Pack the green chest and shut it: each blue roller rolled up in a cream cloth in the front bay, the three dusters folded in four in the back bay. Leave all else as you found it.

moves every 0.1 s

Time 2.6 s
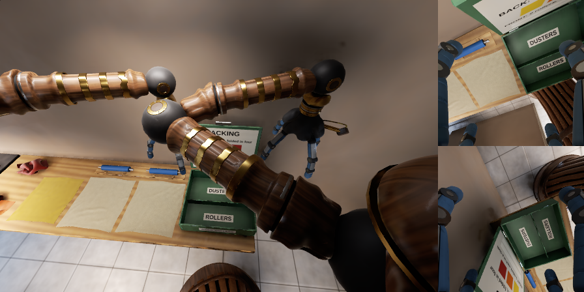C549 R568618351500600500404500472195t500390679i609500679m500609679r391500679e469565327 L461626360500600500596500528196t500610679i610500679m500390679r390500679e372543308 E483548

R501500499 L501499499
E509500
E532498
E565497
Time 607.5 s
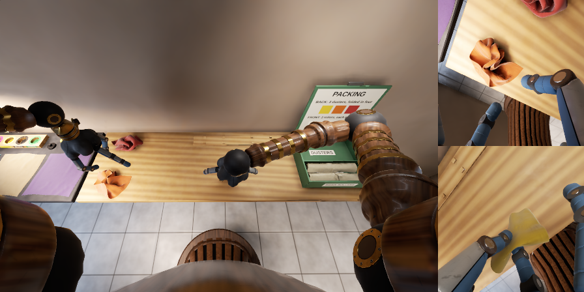C557 R516675332500594533500533406000t500490683i615500677m500509683r385500677e615599333 L368663343501600500526499596054t500536679i646500657m500463678r354500658e333539260 E500556

R532484514503500500500
R537484516503500500500
R540485517503500500500
R542486517503500500500
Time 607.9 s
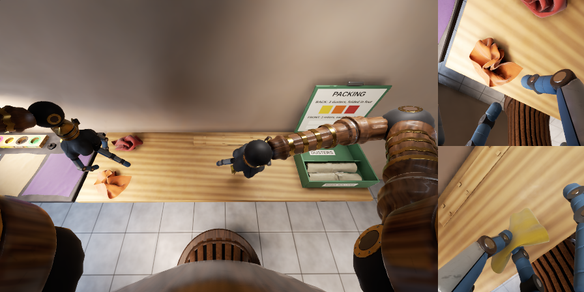C557 R532669340500593537500537407000t500490683i615500677m500509683r385500677e632588324 L368663343501600500526499596054t500536679i646500657m500463678r354500658e332539260 E500556

R542487517503501500500e539470472
R539488516504501500500
R536490514504500500500
R531492511503500500500
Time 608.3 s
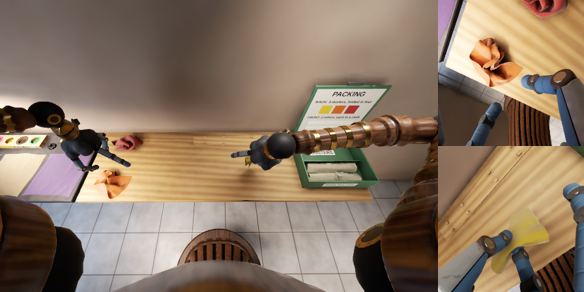C557 R549664347500591542499542409000t500490683i615500677m500509683r385500677e648577311 L368664343501600500526499596054t500536679i646500657m500463678r354500658e332539260 E500556

R525494509503500499500
R514497505
R505499501
hold
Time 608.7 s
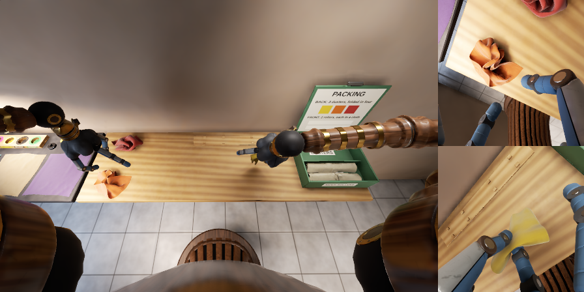C557 R553663349501590544500544410000t500490683i615500677m500509683r385500677e653573306 L368664343501600500526499596054t500536679i646500657m500463678r354500658e332539260 E500556

hold
hold
hold
hold
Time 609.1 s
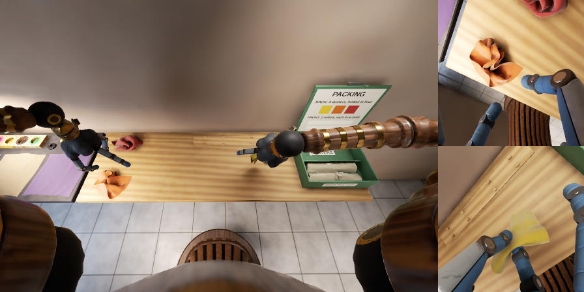C557 R553663349501590544500544410000t500490683i615500677m500509683r385500677e653573306 L368664343501600500526499596054t500536679i646500657m500463678r354500658e332539260 E500556

hold
hold
R501500499500500501500
hold
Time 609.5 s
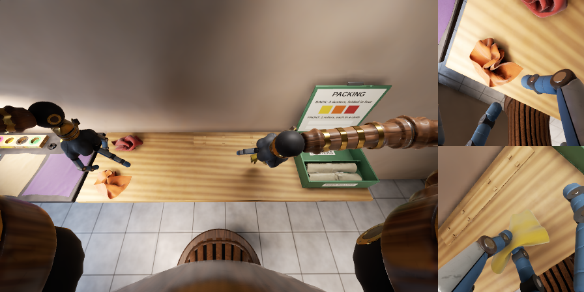C557 R553663349501590544499544410000t500490683i615500677m500509683r385500677e653573305 L368664343501600500526499596054t500536679i646500657m500463678r354500658e332539260 E500556

hold
hold
hold
hold
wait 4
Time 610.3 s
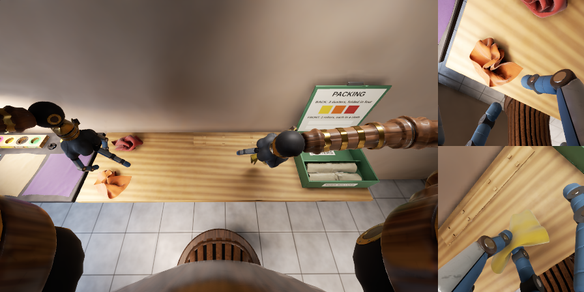C557 R553663349500590544499544410000t500490683i615500677m500509683r385500677e653573305 L368664343501600500526499596054t500536679i646500657m500463678r354500658e332539260 E500556

R510498501501500500500
R519498504e512487485
R526498506502500500500
R530498507
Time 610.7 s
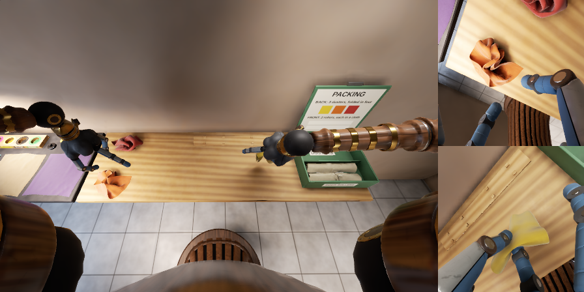C557 R562663352501589546500546411000t500490683i615500677m500509683r385500677e657569299 L368664343501600500526499596054t500536679i646500657m500463678r354500658e332539260 E500556

R534498508502500500500
R536497509e517482469
R538497510502500500500e515479470
R540498511e513481469
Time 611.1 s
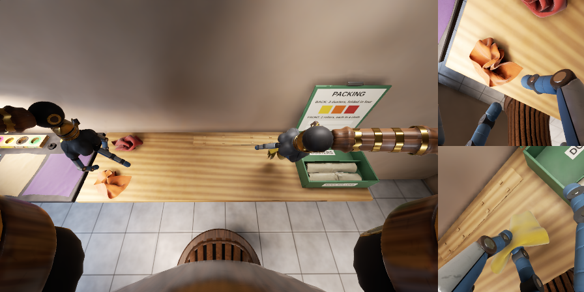C557 R577662356501588548500548412000t500490683i615500677m500509683r385500677e664562285 L368664343501600500526499596054t500536679i646500657m500463678r354500658e332539260 E500556

R541498511502500500500e512481469
R542498512e511481470
R542498512502500500500e508483473
R542498512e506483476
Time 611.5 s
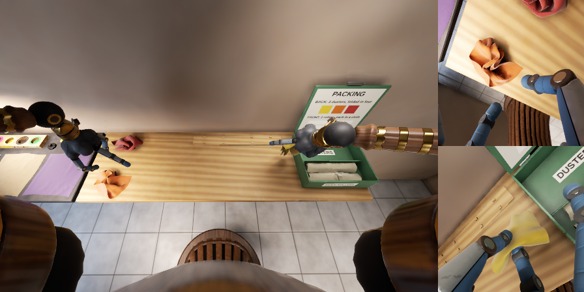C557 R595661362501587550500550413000t500490683i615500677m500509683r385500677e669554272 L368663343501600500526499596054t500536679i646500657m500463678r354500658e332539260 E500556

R542498512502500500500e503483481
R540498513
R539498512502500500500
R537499511502500500500e502489487
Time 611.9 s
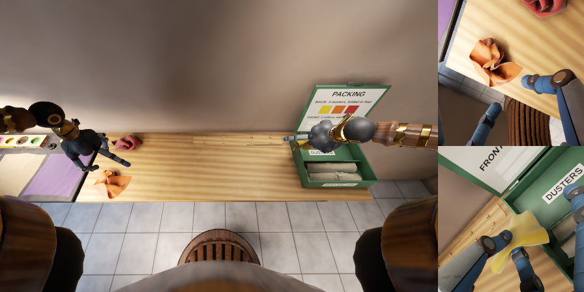C557 R613661368500586551500551414000t500490683i615500677m500509683r385500677e670547264 L368664343501600500526499596054t500536679i646500657m500463678r354500658e332539260 E500556

R535499511502501500500e500489493
R532499511502500500500
R531499510502500500500
R530499510
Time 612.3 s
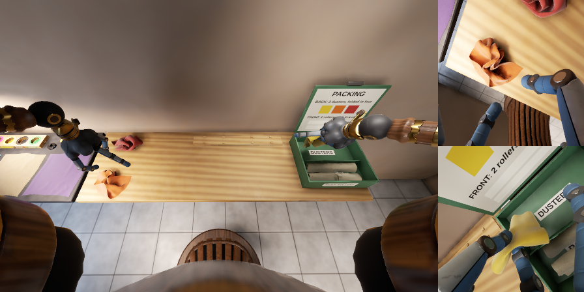C557 R627660373500585553500553415000t500490683i615500677m500509683r385500677e670542260 L368663343501600500526499596054t500536679i646500657m500463678r354500658e332539260 E500556

R530500511e498491504
R530501511501500500500e497491507
R530501511502500500500e497492507
R529501511e497494508
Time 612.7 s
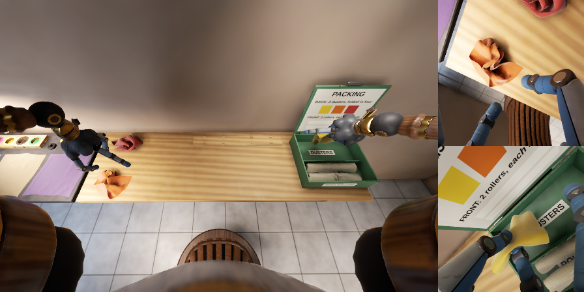C557 R640661378500584555500555416000t500490683i615500677m500509683r385500677e669538262 L368664343501600500526499596054t500536679i646500657m500463678r354500658e332539260 E500556

R527502511502500499500e498496507
R525502510e500504504
R522503508e502510501
R519503507501501500500e501508503
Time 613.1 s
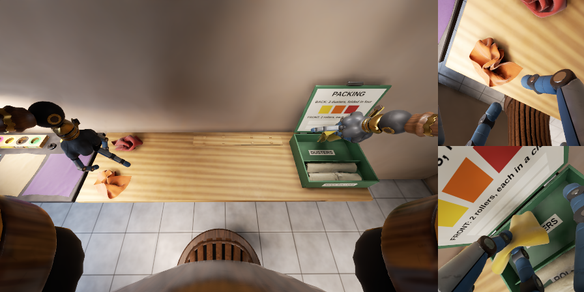C557 R651663383500583556500556417000t500490683i615500677m500509683r385500677e669539264 L368663343501600500526499596054t500536679i646500657m500463678r354500658e332539260 E500556

R515503506502501500500
R511504505
R506506504501500500500
R504509503
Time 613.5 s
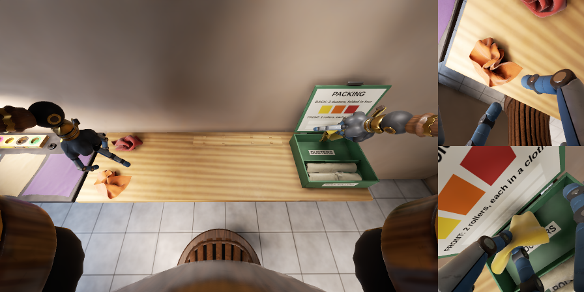C557 R655665386500582557499557418000t500490683i615500677m500509683r385500677e669541265 L368663343501600500526499596054t500536679i646500657m500463678r354500658e332539260 E500556

R503513502
R502516503
R501519503
R502520503e501521507
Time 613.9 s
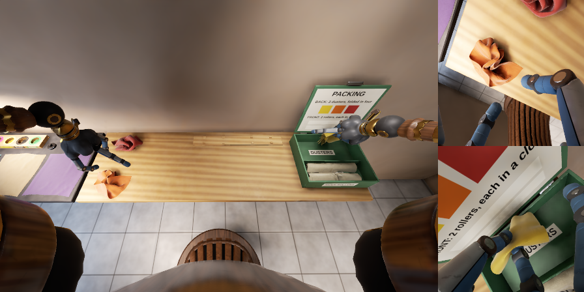C557 R656673387500582557499557418000t500490683i615500677m500509683r385500677e669548267 L368663343501600500526499596054t500536679i646500657m500463678r354500658e332539260 E500556

R501520502e500519508
R500518502
R500515501
R500511501
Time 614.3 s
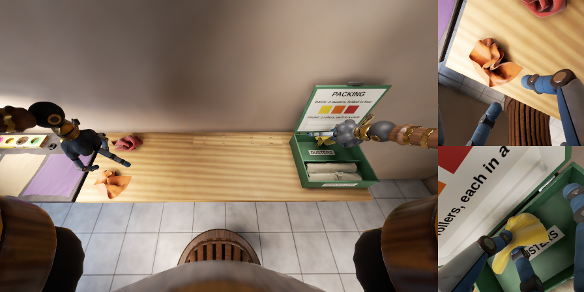C557 R656681389500582557499557418000t500490683i615500677m500509683r385500677e670556269 L368664343501600500526499596054t500536679i646500657m500463678r354500658e332539260 E500556

R500506500
hold
hold
hold
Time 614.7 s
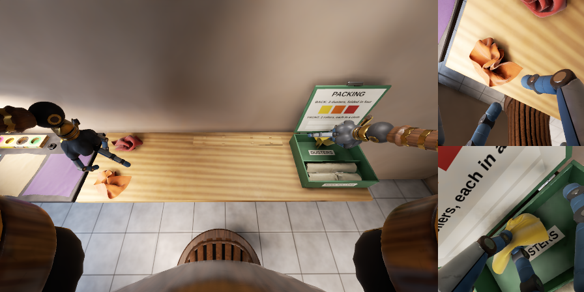C557 R656682389500582557499557418000t500490683i615500677m500509683r385500677e670558269 L368664343501600500526499596054t500536679i646500657m500463678r354500658e332539260 E500556

hold
R499499499
R499498499
R499498499
hold
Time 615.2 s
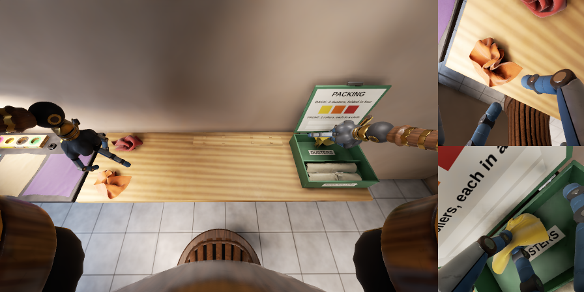C557 R656682389500582557499557418000t500490683i615500677m500509683r385500677e670558269 L368664343501600500526499596054t500536679i646500657m500463678r354500658e332539260 E500556

hold
hold
R500498497
R500497494
R500496491
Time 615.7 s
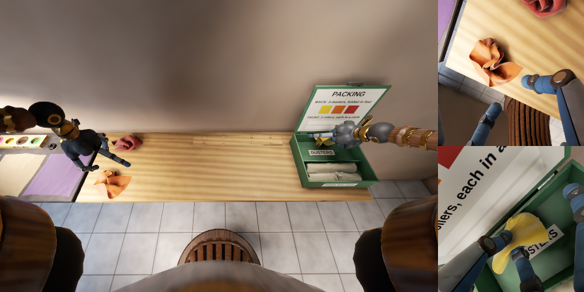C557 R656681387500582557499557418000t500490683i615500677m500509683r385500677e670557267 L368664343501600500526499596054t500536679i646500657m500463678r354500658e332539260 E500556

R500496490
R500496491
R499497491
R499499492
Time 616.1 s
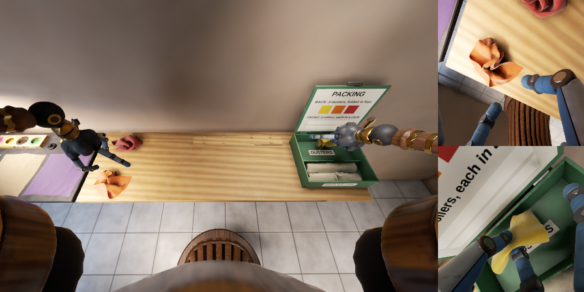C557 R656680384501582557499557418000t500490683i615500677m500509683r385500677e671557264 L368664343501600500526499596054t500536679i646500657m500463678r354500658e332539260 E500556

R500500492
R499501492
R499502492
R500502494
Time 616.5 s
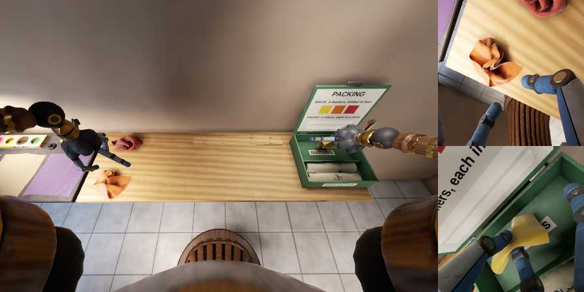C557 R656681381500582557499557418000t500490683i615500677m500509683r385500677e672558260 L368664343501600500526499596054t500536679i646500657m500463678r354500658e332539260 E500556

R501501495e500499501
R500500497e499498503 Le500503502
hold
hold
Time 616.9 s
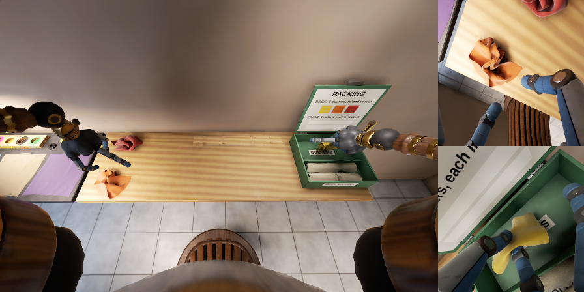C557 R656681380500582557499557418000t500490683i615500677m500509683r385500677e672558260 L368663343501600500526499596054t500536679i646500657m500463678r354500658e332540260 E500556

hold
hold
hold
hold
